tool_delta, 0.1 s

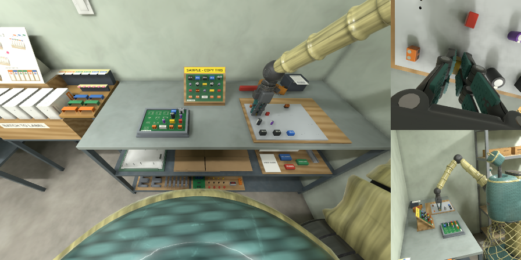R 340 511 573, 1 100 -1, 0 -1 -100, 11. Base. Camera 554, 0 76 65, 100 0 0

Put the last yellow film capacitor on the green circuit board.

R500501491500500500489 B500500500
